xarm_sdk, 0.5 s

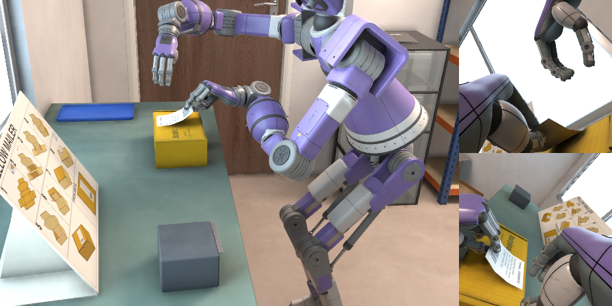R 556 -89 996, 11 17 -98, 26 95 19, 30, tips 15 24 124, 21 69 126, 4 70 125, -12 70 121. L 502 -2 941, 83 20 -52, -51 -14 -85, 0, tips 15 -40 123, 17 -51 125, 6 -45 62, -10 -42 56. Base. Camera 690 1401 1480, -20 -88 -44, -98 21 2
right.set_servo_cartesian([555.8, -89.2, 995.8, 168.9, 3.4, 163.9])
right.set_gripper_position(266)
right.move_thumb(15.1, 24.3, 124.3)
right.move_index(21.1, 68.9, 125.6)
right.move_middle(4.1, 69.7, 125.0)
right.move_ring(-12.3, 69.7, 121.4)
left.set_servo_cartesian([502.0, -2.3, 941.4, -121.6, -0.7, -75.9])
left.set_gripper_position(0)
left.move_thumb(15.3, -40.4, 123.0)
left.move_index(16.8, -50.7, 124.5)
left.move_middle(6.5, -44.9, 62.3)
left.move_ring(-10.1, -42.4, 55.9)
base.move(0.0, 0.0, 0.0)

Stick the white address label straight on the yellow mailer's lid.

right.set_servo_cartesian([566.4, -5.7, 946.8, 181.1, 4.0, 176.5])
right.move_thumb(15.2, 24.7, 124.5)
left.set_servo_cartesian([500.5, -1.7, 930.1, -121.6, -0.7, -75.9])
left.move_thumb(17.7, -50.3, 119.6)
left.move_index(18.6, -40.2, 120.2)
left.move_middle(6.5, -44.9, 62.1)
left.move_ring(-10.1, -43.4, 55.9)
base.move(0.1, -0.1, 0.0)
